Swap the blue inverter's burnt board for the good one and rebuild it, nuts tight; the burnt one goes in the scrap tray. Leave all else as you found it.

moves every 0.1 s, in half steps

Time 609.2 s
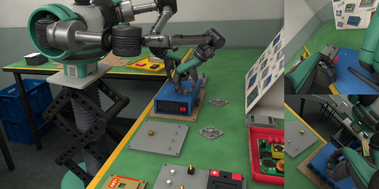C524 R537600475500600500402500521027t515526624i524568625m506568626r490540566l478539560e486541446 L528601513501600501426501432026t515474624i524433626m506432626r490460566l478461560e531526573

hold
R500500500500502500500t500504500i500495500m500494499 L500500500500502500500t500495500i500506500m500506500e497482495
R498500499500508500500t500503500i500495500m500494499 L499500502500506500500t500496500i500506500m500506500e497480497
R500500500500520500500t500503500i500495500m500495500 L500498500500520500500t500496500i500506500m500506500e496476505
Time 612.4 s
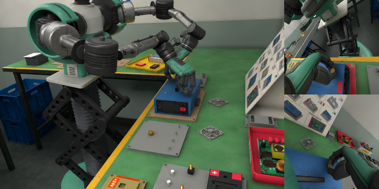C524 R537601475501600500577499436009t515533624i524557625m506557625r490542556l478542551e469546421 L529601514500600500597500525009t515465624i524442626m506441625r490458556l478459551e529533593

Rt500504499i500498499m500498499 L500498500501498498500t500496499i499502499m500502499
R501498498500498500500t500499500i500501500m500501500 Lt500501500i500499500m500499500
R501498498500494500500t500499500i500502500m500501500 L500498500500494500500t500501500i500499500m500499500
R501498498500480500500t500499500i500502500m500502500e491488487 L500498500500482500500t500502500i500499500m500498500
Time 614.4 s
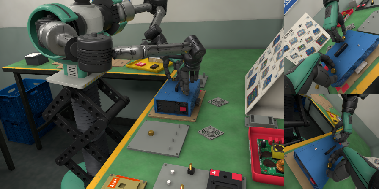C524 R537600475501600500490500599027t515526624i524567626m506567625r490540565l479539559e467542418 L528601514499600500413499549027t515474624i523432625m506432625r490459566l479461560e524530608

R499500502499382502500 L501500498499382498500
R500498500498382501500e575490597 L501500498501380498500e534522376
R500500500498382499500 L499500498502380501500e522500375
R500498500498392499500 L499500498502392501500e511470391
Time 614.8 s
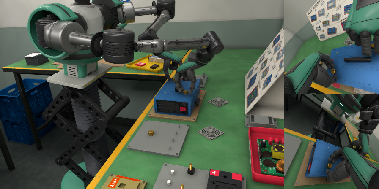C524 R537601475501600501421500561026t515526624i524567626m506567625r490540565l479539559e482542437 L528601514500600499405500470027t515474624i523432625m506432625r490459566l479461560e531533585

R500498500496414501500 L499496498502414499500e503458420
R499500498496442501500m500501500 L498498499502442501500e498468448
R501498498496472499500 L500496500502472501500
hold
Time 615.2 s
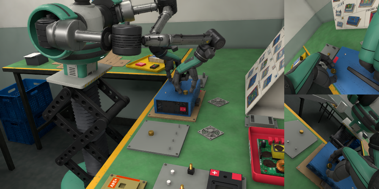C524 R537600475500600500402500521027t515526624i524567626m506568625r490540565l479539559e486540446 L528601513501600500427501432027t515474624i523432625m506432625r490459566l479461560e531526573

hold
hold
R500500500t500502500i500496499m500498500 L498500499t500499500i500501500m500502500e500492500
Rt500505500i500493499m500495500 Lt500496500i500504500m500504500e499484498
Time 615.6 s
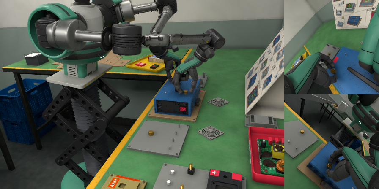C524 R537601475500600500402500521024t515527624i524565625m506567625r490540565l479539559e486540446 L528601513500600501427501432025t515473624i523433625m506433625r490459566l479461560e531526573

R500500500500504500500i500494500 L498500501500504500500i500504500m500504500e497480495
R500500500500508500500t500504500i500496500m500495500 L499500502500508500500t500496500i500504500m500504500e497482497
R500502500500520500500t500504500m500495500 L500500500500520500500t500497500i500504500m500504500e498480508
R500498500500538500500t500504500i500501500m500495500 L500498500500538500500t500497500i500504500m500504500
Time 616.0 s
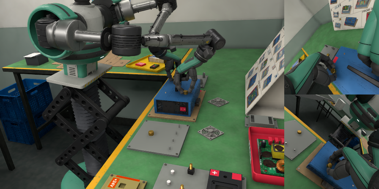C524 R537601475500600499405500530014t515532624i524561625m506561626r490540565l479539559e486541445 L528601514500600501421501439015t515469624i523438625m506438625r490459566l479461560e530522572

R500500500501570498500t500504500m500497500 L500500500500570500500t500497500i500505500m500499500
R500500500501598498500t500505499i499496499m500497499 L499500502500598500500t500497500i500505500m500499500
R501500498501614498500t501513496i499491498m500494497r500501498l500501498e443508406 L499498502502614501500t500496499i500502499m500503499r500500499
R501500498502618499500t502521492i498487496m499489495r500500497l500500497 L498500501502616501500t501486495i499505497m500508497r500500497l500500498
